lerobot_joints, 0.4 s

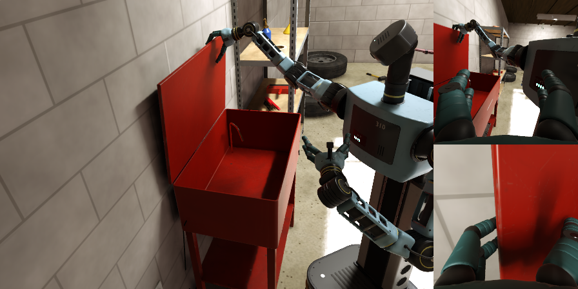R joints -49 83 105 64 -118 62 -7, 352 -841 1293, 72 -63 -30, -22 19 -96, 81, tips 18 -6 130, 19 92 115, -19 92 115, -19 -5 129. L joints 24 17 -23 120 -57 80 -134, 283 -24 1133, -53 -84 10, -84 54 8, 112, tips 19 66 131, 19 -66 131, -19 -66 131, -19 66 131. Torso joints 669. Camera 899 686 1707, -28 -80 -52, -92 38 -9
{"right_j1.pos": -48.7, "right_j2.pos": 83.2, "right_j3.pos": 104.6, "right_j4.pos": 63.5, "right_j5.pos": -118.2, "right_j6.pos": 62.3, "right_j7.pos": -7.3, "right_grip.pos": 73, "right_thumb_x.pos": 18.4, "right_thumb_y.pos": -5.6, "right_thumb_z.pos": 129.9, "right_index_x.pos": 18.6, "right_index_y.pos": 91.9, "right_index_z.pos": 115.1, "right_middle_x.pos": -18.6, "right_middle_y.pos": 91.5, "right_middle_z.pos": 115.1, "right_ring_x.pos": -18.6, "right_ring_y.pos": -4.8, "right_ring_z.pos": 129.2, "left_j1.pos": 23.8, "left_j2.pos": 17.1, "left_j3.pos": -23.3, "left_j4.pos": 120.0, "left_j5.pos": -57.4, "left_j6.pos": 80.5, "left_j7.pos": -133.9, "left_grip.pos": 100, "left_thumb_x.pos": 18.6, "left_thumb_y.pos": 66.1, "left_thumb_z.pos": 131.0, "left_index_x.pos": 18.6, "left_index_y.pos": -66.2, "left_index_z.pos": 131.0, "left_middle_x.pos": -18.6, "left_middle_y.pos": -66.2, "left_middle_z.pos": 131.0, "left_ring_x.pos": -18.6, "left_ring_y.pos": 66.1, "left_ring_z.pos": 131.0, "t1.pos": 669.3}

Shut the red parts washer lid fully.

{"right_j1.pos": -48.5, "right_j2.pos": 83.2, "right_j3.pos": 104.8, "right_j4.pos": 63.6, "right_j5.pos": -118.3, "right_j6.pos": 62.6, "right_j7.pos": -7.5, "right_grip.pos": 73, "right_thumb_x.pos": 18.4, "right_thumb_y.pos": -5.2, "right_thumb_z.pos": 129.5, "right_index_x.pos": 18.6, "right_index_y.pos": 91.7, "right_index_z.pos": 114.8, "right_middle_x.pos": -18.6, "right_middle_y.pos": 91.8, "right_middle_z.pos": 114.8, "right_ring_x.pos": -18.6, "right_ring_y.pos": -5.4, "right_ring_z.pos": 129.2, "left_j1.pos": 23.8, "left_j2.pos": 17.1, "left_j3.pos": -23.3, "left_j4.pos": 120.0, "left_j5.pos": -57.4, "left_j6.pos": 80.5, "left_j7.pos": -133.9, "left_grip.pos": 100, "left_thumb_x.pos": 18.6, "left_thumb_y.pos": 66.1, "left_thumb_z.pos": 131.0, "left_index_x.pos": 18.6, "left_index_y.pos": -66.2, "left_index_z.pos": 131.0, "left_middle_x.pos": -18.6, "left_middle_y.pos": -66.2, "left_middle_z.pos": 131.0, "left_ring_x.pos": -18.6, "left_ring_y.pos": 66.2, "left_ring_z.pos": 131.0, "t1.pos": 669.3}
